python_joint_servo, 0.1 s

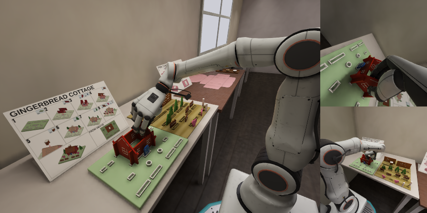R joints 12 0 110 27 81 -154, 565 67 87, 40 9 -91, -6 100 7, 17, tips 21 47 177, 33 86 178, 9 86 178, -14 58 88, -31 56 80. Torso joints 333. Base. Camera 177 470 482, 51 -73 -46, -83 -56 -5
arm.servo_j([0.202, -0.003, 1.922, 0.471, 1.408, -2.696])
arm.gripper.move(0.017)
arm.move_thumb(0.021, 0.047, 0.177)
arm.move_index(0.033, 0.086, 0.178)
arm.move_middle(0.009, 0.086, 0.178)
arm.move_ring(-0.014, 0.058, 0.088)
arm.move_little(-0.031, 0.056, 0.080)
torso.move(0.333)
base.move(0.000, 0.000, 0.000)

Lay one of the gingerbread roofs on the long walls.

arm.servo_j([0.201, -0.018, 1.888, 0.442, 1.448, -2.671])
arm.gripper.move(0.018)
arm.move_ring(-0.014, 0.058, 0.091)
arm.move_little(-0.031, 0.056, 0.082)
